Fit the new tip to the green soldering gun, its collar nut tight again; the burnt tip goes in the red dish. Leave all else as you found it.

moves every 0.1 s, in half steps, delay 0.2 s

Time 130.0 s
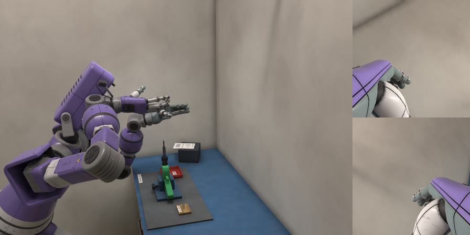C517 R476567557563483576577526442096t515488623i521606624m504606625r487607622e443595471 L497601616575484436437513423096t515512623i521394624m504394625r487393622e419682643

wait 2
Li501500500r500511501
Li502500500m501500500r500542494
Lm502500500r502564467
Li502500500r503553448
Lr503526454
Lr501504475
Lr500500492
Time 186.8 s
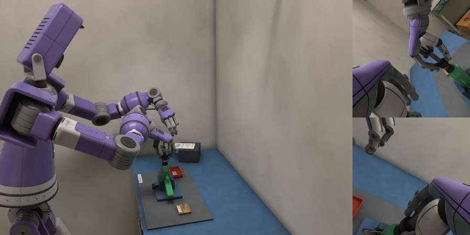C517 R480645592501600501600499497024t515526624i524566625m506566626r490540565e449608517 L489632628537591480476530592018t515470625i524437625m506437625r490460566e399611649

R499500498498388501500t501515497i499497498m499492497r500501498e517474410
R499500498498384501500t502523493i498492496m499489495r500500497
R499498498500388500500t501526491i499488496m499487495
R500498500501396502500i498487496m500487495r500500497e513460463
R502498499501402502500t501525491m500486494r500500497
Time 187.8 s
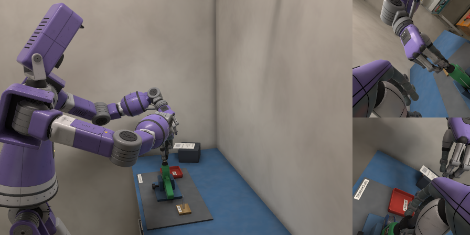C517 R480645591501600499499501600019t517530624i523564625m506564625r490540560e454597499 L489632628537591480476530592018t515470625i524437625m506437625r490460566e399611649

R501496502500394500500r500501498
R499496503501428502500t499521493i498490497
R498496501501470502500t499520493m500489495r500501499
Rt499519494i498491497
Rt499518494m500490496
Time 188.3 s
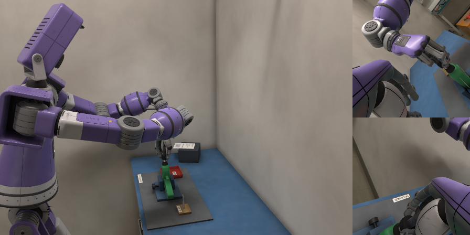C517 R480645591500600500425500566019t516530624i524564625m506564625r490542556e454592522 L489632628537591480476530592018t515470625i524437625m506437625r490460566e399611649

Rt500515496i499493498m500491497
Rt500506499i500498500m500497499
Rt501500500i500501500m500501500
R500502500t501500500i500502500
Rt501499500i500502500m500502500
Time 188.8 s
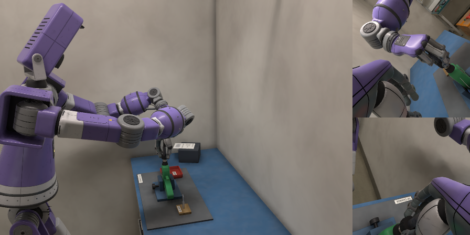C517 R480645592500600500423500564020t514529624i524564625m506564625r490543556e454591524 L489632628537591480476530592018t515470625i524437625m506437625r490460566e399611649

Rt500498500i500502500m500502500
Rt500497499i500503500m500503500
hold
Rr500499503
Rt500499500r500499505
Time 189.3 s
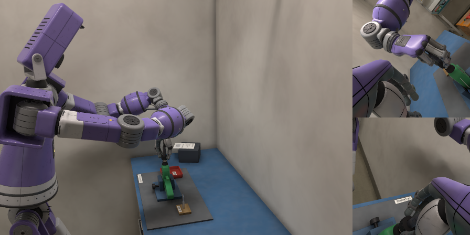C517 R480645592500600500423500564026t515526624i524567625m506567625r490543556e454591524 L489632628537591480476530592018t515470625i524437625m506437625r490460566e399611649

Rm501501500r500499505
Rr500499506
Rt500500501r500499505
R500494500r500499504
R500488500
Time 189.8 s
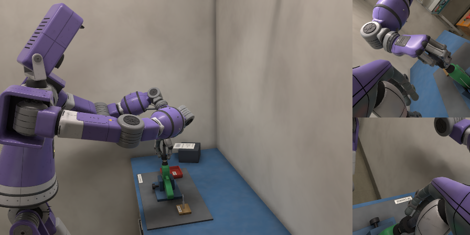C517 R480645592500600500423500564030t515524624i524569625m506569625r490541561e454591524 L489632628537591480476530592018t515470625i524437625m506437625r490460566e399611649

R500482500
R500480500t500503500i500499500m500497500r500500501
R500486500t500506500i500496500m500494500
hold
Rt500506500i500496500m500494500
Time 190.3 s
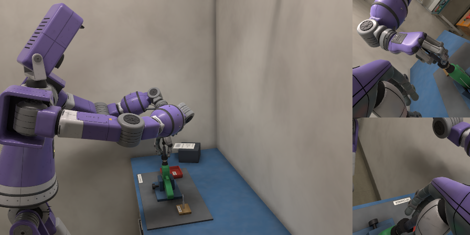C517 R480642592500600500423500564029t515525625i524569625m507569626r490540566e455590523 L489632628537591480476530592018t515470625i524437625m506437625r490460566e399611649

R500500500500502500500t500505500i500496500m500494500
Rt500505500i500496501m500494500
Rt500505500i500496501m500494500
Rt500505500i500495500m500494500
Rt500501499i500493499m500499499
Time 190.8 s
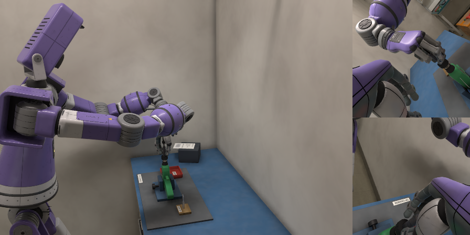C517 R480641591500600500424500565013t515533625i524563625m507560626r490541566e455590523 L489632628537591480476530592018t515470625i524437625m506437625r490460566e399611649

Ri500493499
Ri500494500
Rt500503500i499500500m500498500
Rt500508498i499499499m500496499r500500498
R498494501t500507499i499501499r500500497
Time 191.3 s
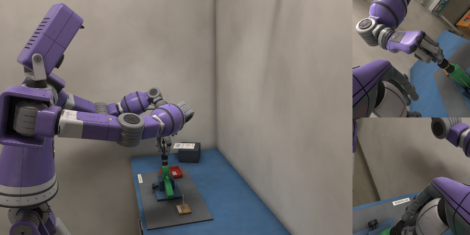C517 R480641591500600500424500564008t515534624i524555626m507558625r490541566e455590523 L489632628537591480476530592018t515470625i524437625m506437625r490460566e399611649

R498488501t500507498i499498499
R500484500i499497499r500500497
R500482500m499496499r500500497
R500474500t500507498
R500468500r500501497e506478495
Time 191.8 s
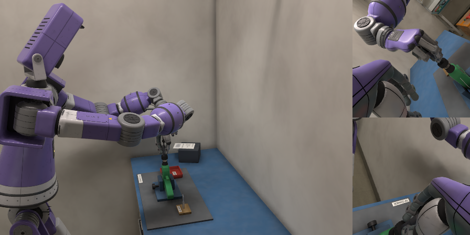C517 R480639592500600500424500564006t515536625i523556625m507557625r490541563e455589522 L490632628537591480476530592018t515470625i524437625m506437625r490460566e399611649

R500466500
R500470500
R500480500
R500492500
Rm500496498
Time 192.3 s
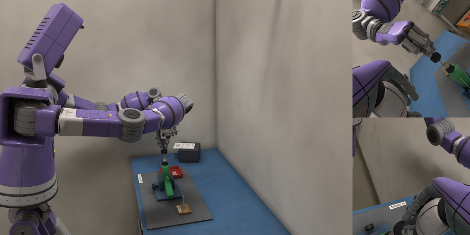C517 R480632592500600500423500564005t515536624i523556625m506556626r490542559e456585521 L489632628537591480476530592018t515470625i524437625m506437625r490460566e399611649

Rr500501499
hold
hold
Rt499508498
R502502499i500497499
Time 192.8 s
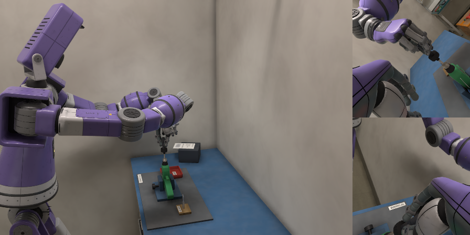C517 R480631592500600500424500564005t515536624i523556625m506556626r490542558e456585521 L489632628537591480476530592018t515470625i524437625m506437625r490460566e399611649

Rr500500499
Rm500495498
hold
hold
R500490500
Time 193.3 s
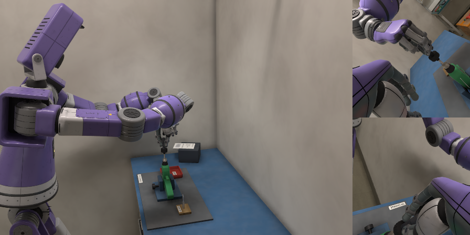C517 R480631591500600500424500564005t515536625i524556625m506557626r490543557e456585522 L489632628537591480476530592018t515470625i524437625m506437625r490460566e399611649

R500478500
R500460500
R500446500
R499432498500502500500 L498498496498498501500
R502428495 L498496492499492503500
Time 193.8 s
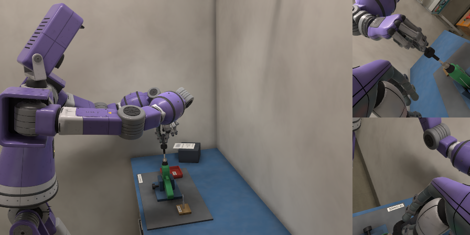C517 R480625592500600500424500564005t515536625i524556625m506557626r490543557e457583521 L489632628537591480476530592018t515470625i524437625m506437625r490460566e399611649

R509434482503504501500 L497494484498484505500
R517450465506508499500 L496490478499478507500
R530470442510512498500e510492431 L493488470499472512500
R541484423513516498500e508502414 L493484466499468512500
R547496412515518499500e502514406 L491486462497466512500
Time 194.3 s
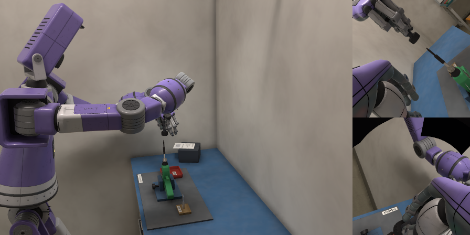C517 R482609587501600503427499568005t515536625i524556625m506557626r490543557e458576517 L489630624535592484463529588018t515470625i524437625m506437625r490460566e397613650

R549506406515520499500e497522404 L491486462497466512500
R551504403516520497500e490518408 L492482464497464512500
R550508404516520497500e485518416 L492484464497464512500
R551506401517520499500e481516423 L494482463497464512500
R550508404517520499500e480514434 L493486461498466514500
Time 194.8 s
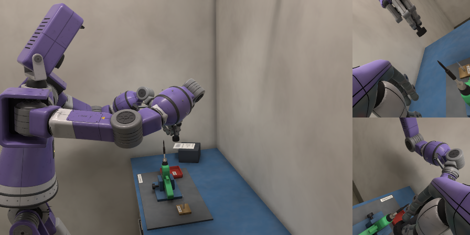C517 R495609563505598517439490579005t515536625i524556625m506557626r490543557e458579494 L486626615528596493434525571018t515470625i524437625m506437625r490460566e393616651

R551508403516522497500e481514441 L492484464497466512500
R551506403514522498500e480508448 L492484464497464512500
R550508405514520498500e482506458 L492486464498464514500
R550506405516520497500e484504466 L494482463497464512500
R544508415514518498500e489502476 L495484465497466512500
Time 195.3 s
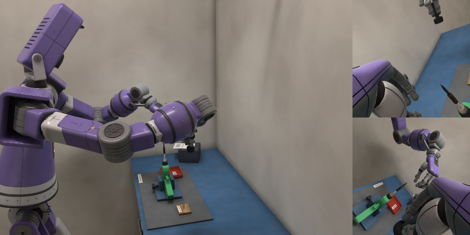C517 R508610538511595529455479587005t515536625i524556625m506557626r490543557e452583476 L483622606518598498413517546018t515470625i524437625m506437625r490460566e396616647

R538506427513516498500 L493484466497464512500
R527504450508512498500 L493484466498464514500
R518502467504508498500 L493486466500466513500
R508500485 L494496469499470512500
R504500494 L494506474498476510500
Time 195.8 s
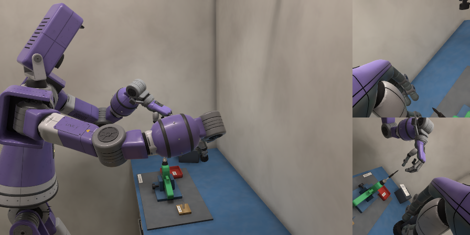C517 R518612519518591538466469589005t515536625i524556625m506557626r490543557e450583471 L481618596507600500401507515018t515470625i524437625m506437625r490460566e405615639

R500500500500500500500 L496514482499482507500
L498520490500490504500
L500520496
L500516500
R500500500 L500510500500500500500
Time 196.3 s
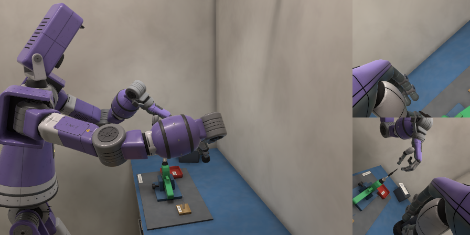C517 R518612518519591538467469589005t515536625i524556625m506557626r490543557e450583471 L480621591500600500400500498018t515470625i524437625m506437625r490460566e410615633

hold
hold
hold
L498510501
L498522501
L497538499
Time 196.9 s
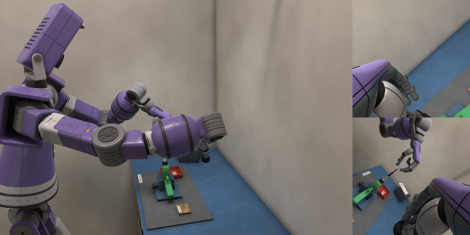C517 R518612518519591538467469589005t515536625i524556625m506557626r490543557e450583471 L480622591500600499400500498018t515470625i524437625m506437625r490460566e409616633

L499548498
L500548500
L501538502
L500526500
L499516498
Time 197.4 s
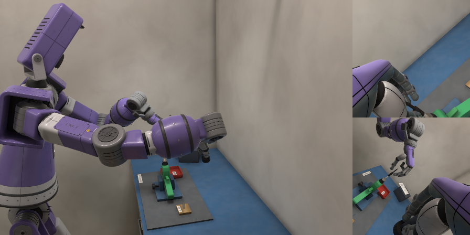C517 R518612518518591538467469589005t515536625i524556625m506557626r490543557e450583471 L480633591500600500400500498018t515470625i524437625m506437625r490460566e405621633

L500506500
hold
Lt500496500i500503500m500503500
Lt500494500i500505500m500505500
L500500500
Lt500495500i500505500m500505500
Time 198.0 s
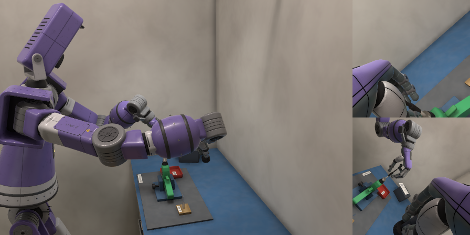C517 R518612518519591538467469589005t515536625i524556625m506557626r490543557e450583471 L480636591500600500400500498017t515469625i524437625m506437625r490460566e403623633

Lt500495500i500505500m500505500
Lt500495500i500505500m500505500
Lt500498500i500506500m500505500
Lt500497499i500501500m500502499
Lt500494498i499501499m500502498r500500498
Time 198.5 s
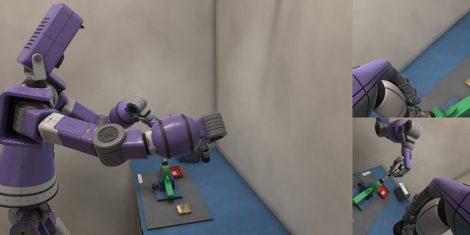C517 R518612518519591538467469589005t515536625i524556625m506557626r490543557e450583471 L480636591500600500400500498003t515462625i524445626m506444626r490460566e403623633

Rt500507498m500494497 Lr500500497
Lt500492498i499503499m500504499
Lt500493498r500500497
Lr500499498
Li500502499r500499498
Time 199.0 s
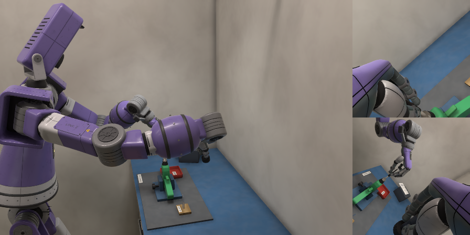C517 R518612518519591538467469589005t515536625i524556625m507556626r490543557e450583471 L479636591500600500400500498001t515461625i523446625m506445625r490460563e403623633

hold
hold
L500492500
L500482500
L500466500
L500458500
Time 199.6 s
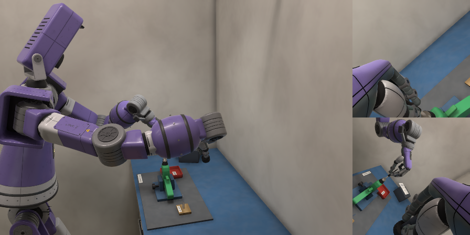C517 R518612518519591538467469589005t516536625i524556625m507556626r490543557e450583471 L479635591500600500400500498000t515461625i524447625m506445626r490459561e403622633

L502452508504502500500
L504456518508506498500
L506468532515512499500
L508486545520516500500
L509504556523520498500
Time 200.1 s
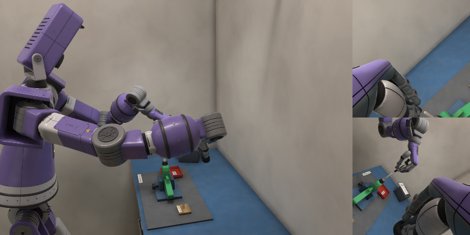C517 R518612518519591538467469589005t516536625i524556625m507556626r490543557e450583471 L480625593501600502400501500000t516461625i524447625m506445626r490459561e408617634

L509520562527522496500
L509538562531522494500
L509554556530522493500i499503499m500504498
L507574548529524491500t500493498r500500499
L505586544529524491500
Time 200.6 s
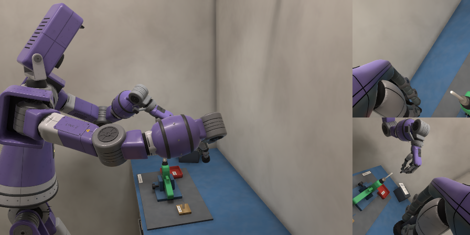C517 R518612518519591538467469589005t516536625i524556625m507556626r490543557e450583471 L483627608506597524402501518000t516461625i524447625m506445626r490459561e404614642

L504594542530524488500
L504594542529522486500r500499499
L504596542527522487500e453514518
L504594542528522489500
L503586539526520490500
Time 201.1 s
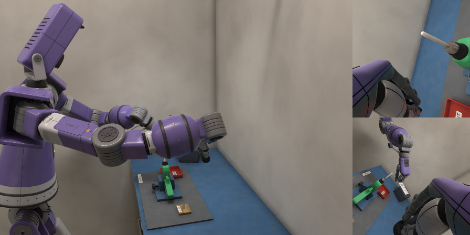C517 R518612518519591538467469589005t516536625i524556625m507556626r490543557e450583471 L485649621522586546408503539000t516461625i524447625m506445626r490459560e391619649

L501574530520518491500
L502554523514514493500
L502534514511508495500
L501518506505504497500t500494498r500501500
Lr500501501
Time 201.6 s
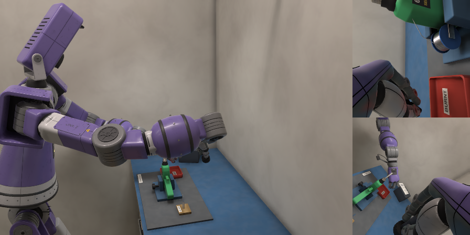C517 R518612518519591538467469589005t516536625i524556625m507556626r490543557e450583471 L487668631537573558416500554000t516461625i524447625m506445626r490458559e383622650

L501498502
hold
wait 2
L500512500
L500526500
L500538500
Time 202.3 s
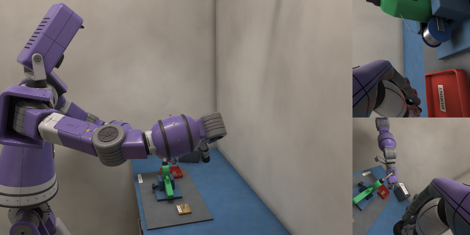C517 R518612518519591538467469589005t516536625i524556625m507556626r490543557e450583471 L487671632539571559417500556000t516461625i524447625m506445626r490459560e383623650

L499540498
L499536498
L500528500
L500518500
L499510498m500503498
